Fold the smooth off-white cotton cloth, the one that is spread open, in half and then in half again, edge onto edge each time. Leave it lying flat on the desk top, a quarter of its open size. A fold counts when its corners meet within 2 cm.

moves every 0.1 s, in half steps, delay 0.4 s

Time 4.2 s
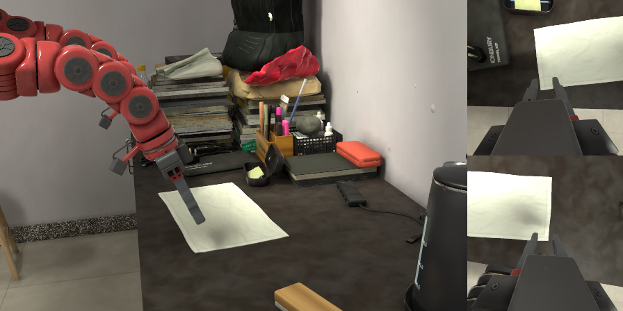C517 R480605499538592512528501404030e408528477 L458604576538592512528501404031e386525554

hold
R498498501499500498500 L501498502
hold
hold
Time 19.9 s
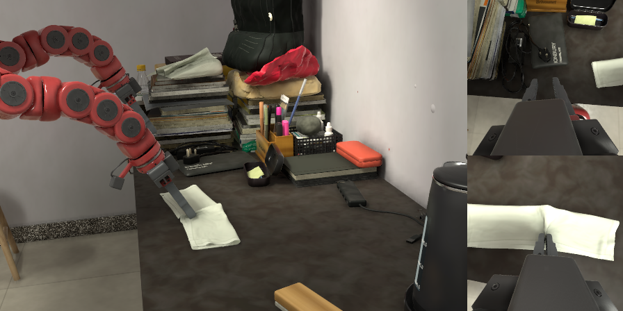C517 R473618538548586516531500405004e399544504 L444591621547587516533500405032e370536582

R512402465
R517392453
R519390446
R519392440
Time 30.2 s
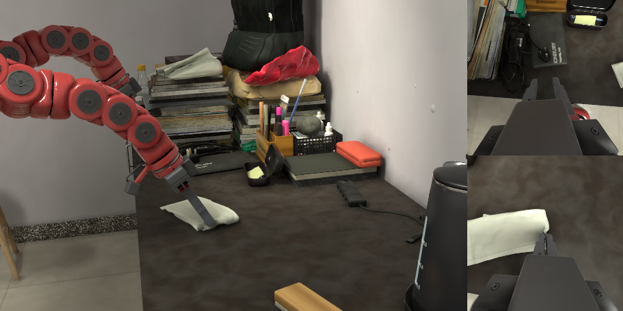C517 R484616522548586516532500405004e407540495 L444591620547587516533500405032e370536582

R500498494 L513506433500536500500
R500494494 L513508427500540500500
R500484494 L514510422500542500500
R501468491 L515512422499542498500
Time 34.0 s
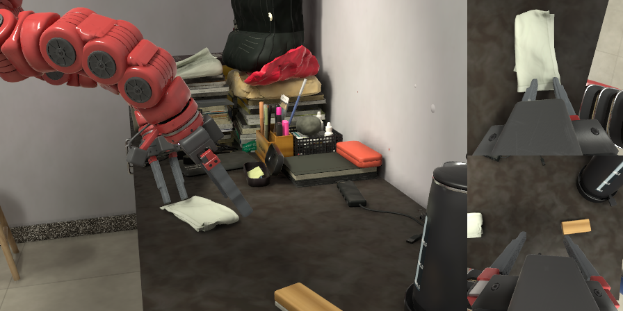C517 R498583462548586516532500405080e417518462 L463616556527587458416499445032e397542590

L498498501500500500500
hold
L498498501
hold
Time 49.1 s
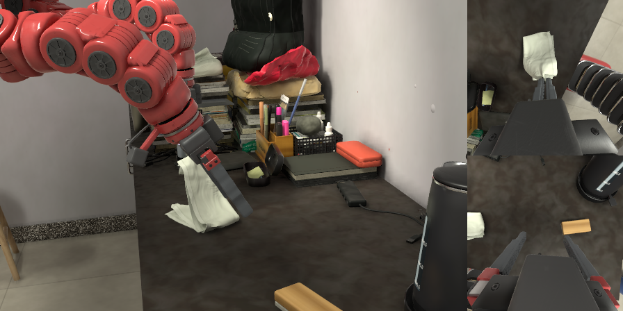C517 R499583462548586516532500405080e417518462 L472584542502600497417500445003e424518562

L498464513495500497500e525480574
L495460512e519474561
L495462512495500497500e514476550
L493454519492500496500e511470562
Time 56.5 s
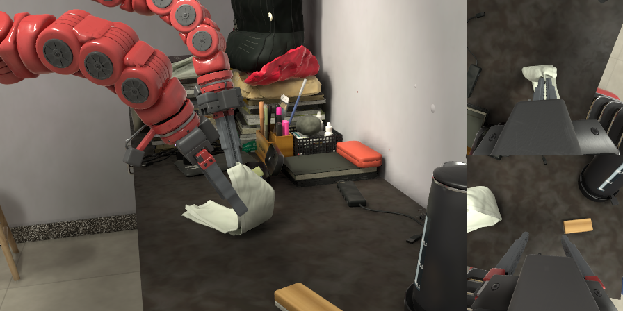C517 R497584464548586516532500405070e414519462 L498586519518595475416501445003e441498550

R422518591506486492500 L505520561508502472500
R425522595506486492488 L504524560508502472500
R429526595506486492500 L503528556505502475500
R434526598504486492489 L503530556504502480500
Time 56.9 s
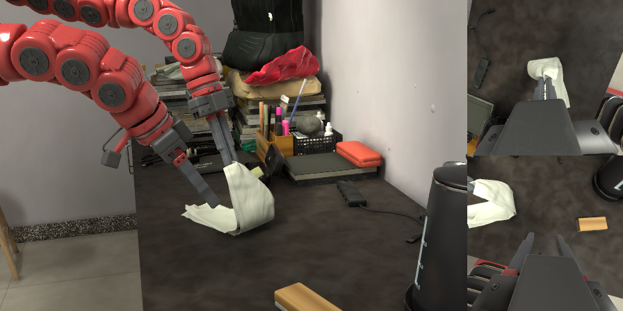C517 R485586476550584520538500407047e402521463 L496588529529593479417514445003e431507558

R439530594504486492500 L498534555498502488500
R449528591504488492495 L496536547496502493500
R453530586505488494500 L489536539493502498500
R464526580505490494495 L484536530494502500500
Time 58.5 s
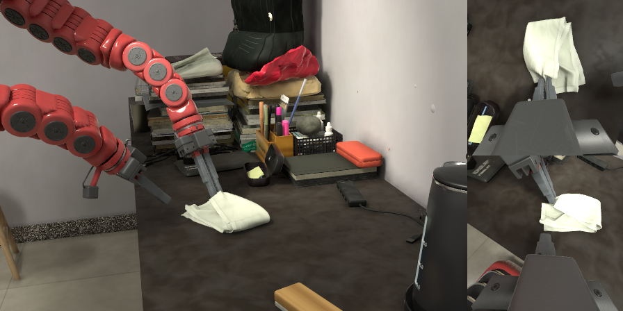C517 R461610539554573542562500421000e381543492 L486614552532589467417509445003e421528584

hold
hold
hold
hold
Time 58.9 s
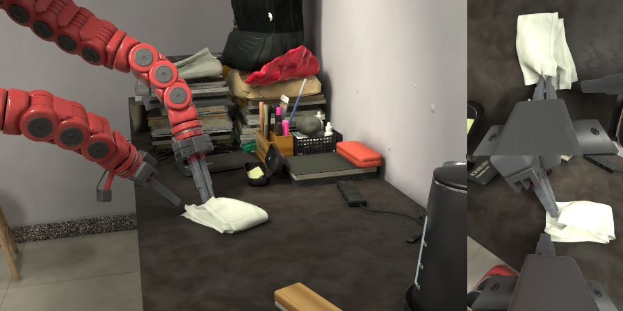C517 R465613545554573542562500422000e385546498 L482616552525589462416501445003e423528584

hold
R499496498
hold
hold
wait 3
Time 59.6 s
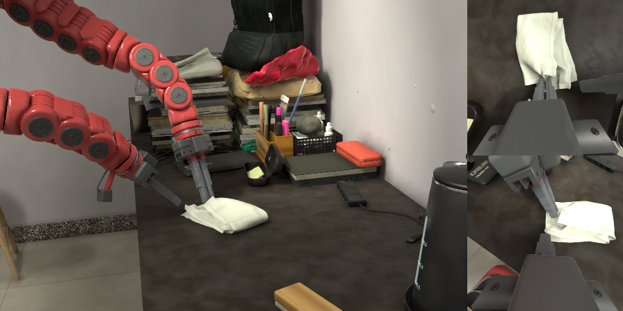C517 R465613545554573542562500422000e385546498 L482616552525589462416500445003e423528584

R501498502
R504498505 L499498503
R509498510
R516496516 L497500503
R521496521 L497500503
R524496524 L497502503
R524500522
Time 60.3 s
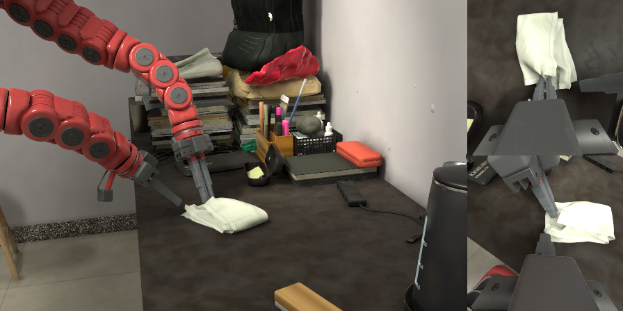C517 R465613545554573542562500422000e385546498 L482616552525589462416500445003e423528584

R521508519 L498502501
R512516513
R506520506
R503516503
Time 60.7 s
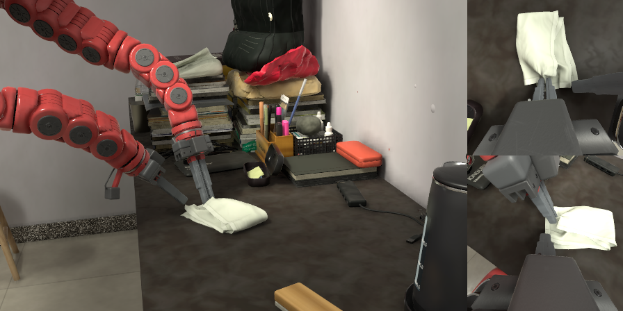C517 R468613548554573542562500422000e389546501 L482617552525589462417500445003e423528584

R501510502
hold
hold
hold
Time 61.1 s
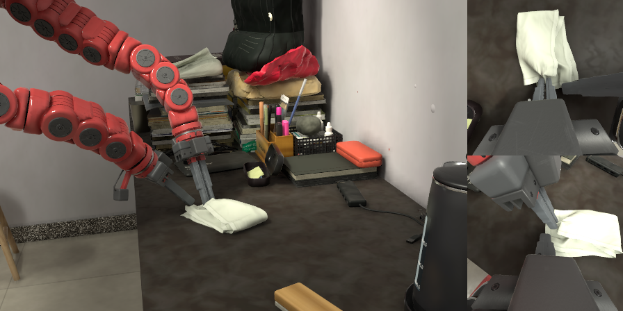C517 R472616551554573542562500422000e392547504 L482617552525589462416500445003e423528584

hold
hold
hold
hold
R496500501
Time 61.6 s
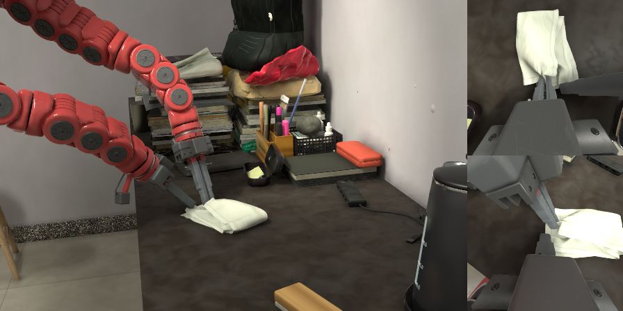C517 R472617551554573542562500422000e393547504 L482617552525589462416500445003e423528584

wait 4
L498498501
R498500501 L498500501
L498502501
L498504501
R500500500
L496502499
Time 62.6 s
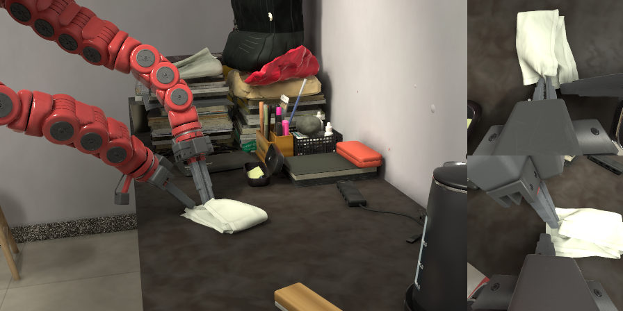C517 R472617551554573542562500422000e393547504 L482618552525589462416500445003e423528584

R497500499 L496502499
R494500495
R491500492
R489500491
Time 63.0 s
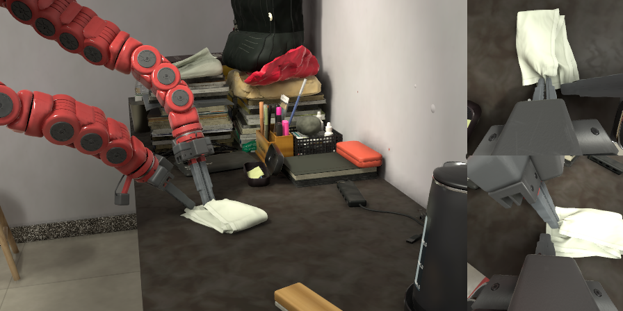C517 R472618551554573542562500422000e393547504 L482618552525589462417500445003e424528584

R488502489
R488502489
R488500489 L496502501
R488500489
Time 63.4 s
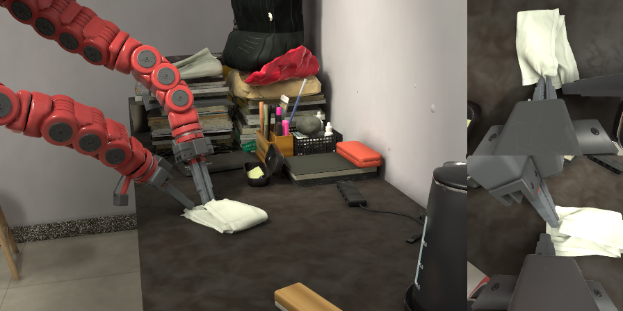C517 R471618551554573542562500422000e393547504 L482618552525589462417500445003e424528583

R491500490
R492500494
hold
hold
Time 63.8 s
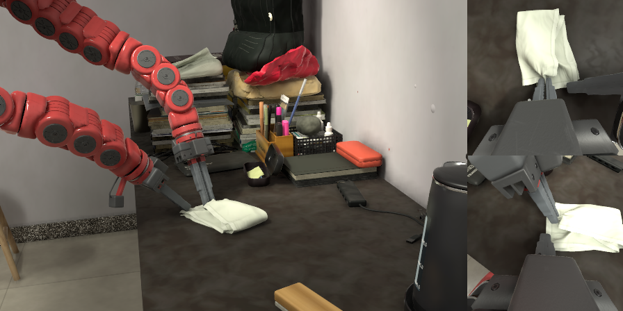C517 R469618549554573542562500422000e391547502 L482618552525589462416500445003e424528583

hold
R497496499499500503500 L496498501
R496488499 L496494501503500501500
R492474496497500505500 L494486500508500504500
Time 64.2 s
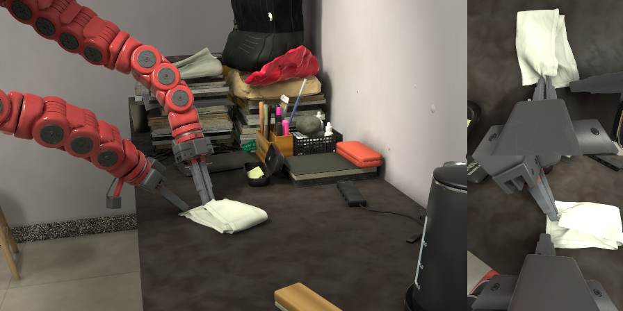C517 R468618548554573542562500422000e390547501 L482618552525589462416500445003e424528583

R490460495497502505514 L494478500511500509500
R485456486497502505500 L491472499516500512500
R479458481497502505529 L489470497519500513500
R479462479497502503500 L482474497519500513500
R474466479495502506527 L480480496518500511500
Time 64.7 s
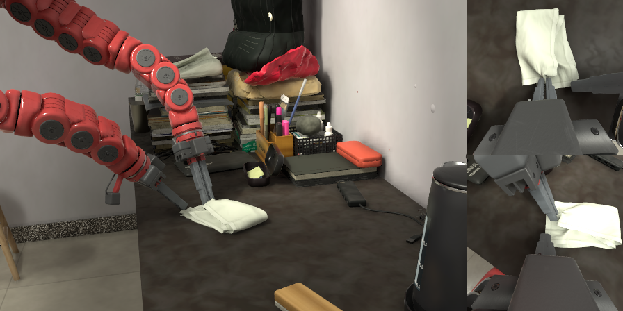C517 R468615547553574542562500422000e389547501 L482617552524590464416500445003e424528583

R472470477 L478486496516500512500
R469474476495502506517 L475492493516500512500
R469474476497502505500 L477498495516498512500
R469478476497502505517 L474504491518498511500
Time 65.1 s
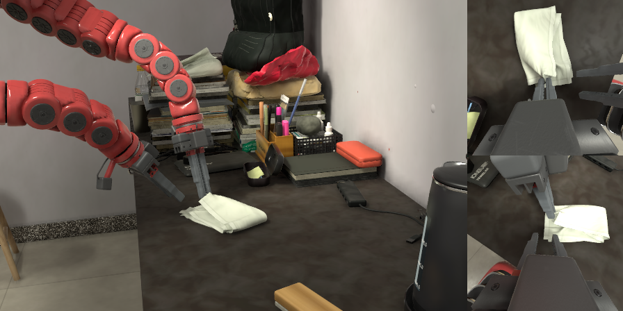C517 R464608544551576539561500421036e385544500 L480613552518595474416500445003e425523579

R469480474497502505500 L472514492519498513500
R466482473497502505505 L478516490518500511500
R466482473497502505500 L485516492514502510500
R469482476497502503500 L492516494511502507500
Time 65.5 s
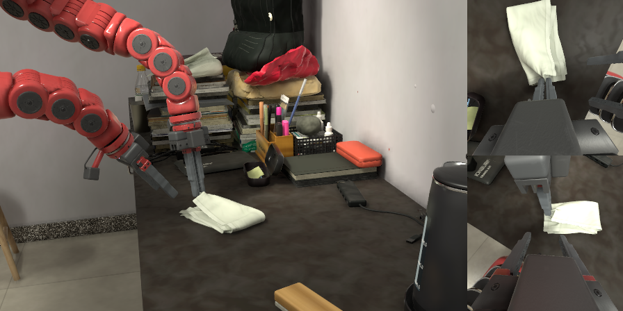C517 R459604540549579537560500420067e380542498 L476612551511598483417500445003e426519572

R476486482497502503500 L499512496
R481492487 L502508499
R487494493 L500504500
hold
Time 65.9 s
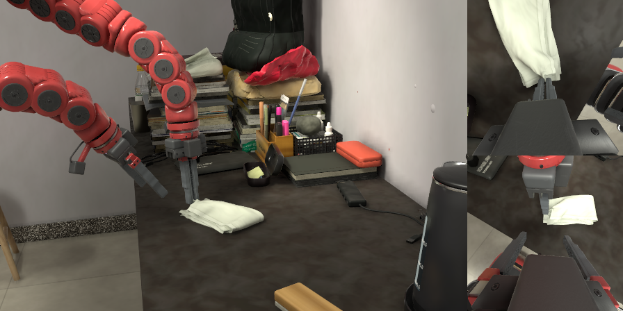C517 R454601535547581535559501419079e375540495 L473616549504600493417500445003e430516561

hold
hold
hold
hold
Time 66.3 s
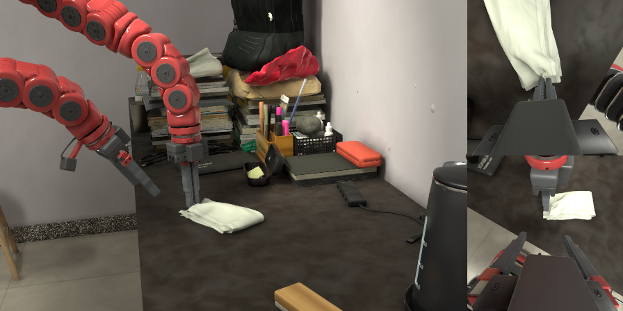C517 R451600533546582533558500419079e372538494 L473617549503600495417500445003e433516560

L496498499496500501500
L497500497495500504500
L494502495495500506500
L496502495495502506500
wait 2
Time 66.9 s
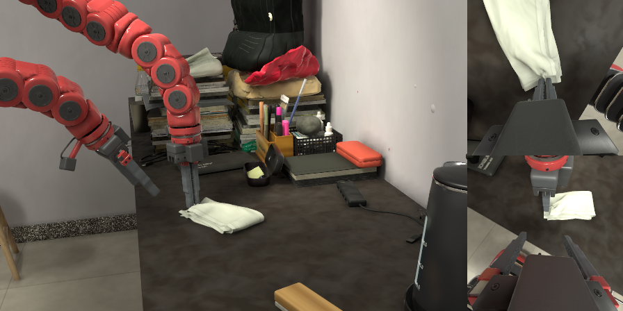C517 R451599533546582534558501419079e372538494 L473617549503600494417499445003e433516560

hold
R498498501
hold
L498498501
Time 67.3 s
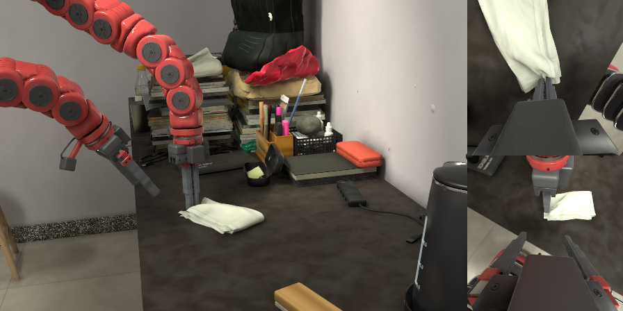C517 R451599533546582533558501419079e372538493 L473618548500600492416496445003e436517562

hold
hold
L496500501
hold
hold
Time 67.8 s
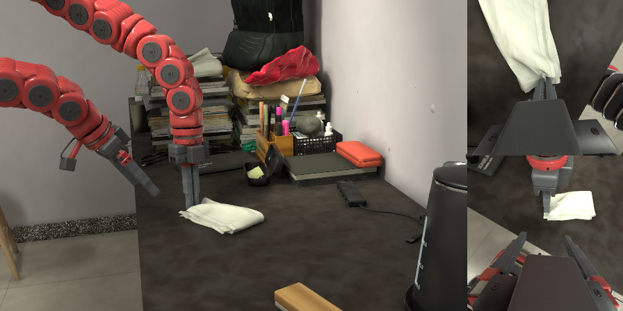C517 R451599533546582533558501419079e372538493 L473618548500600492416496445003e436517562

L496500499500500500510
L493500498500500500506
L491500497500500500512
L489500497
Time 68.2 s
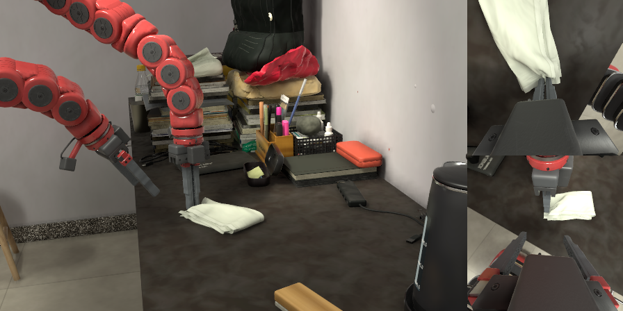C517 R451599533546582533558501419079e372538493 L473618548500600492416496445003e437517563

hold
hold
L494502502
hold
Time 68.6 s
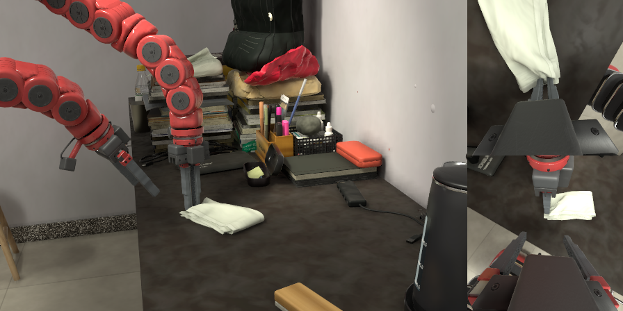C517 R451599533546582533558501419079e372538493 L473618547500600492416496445009e436516562

hold
hold
L496494501
L494492502497500499509
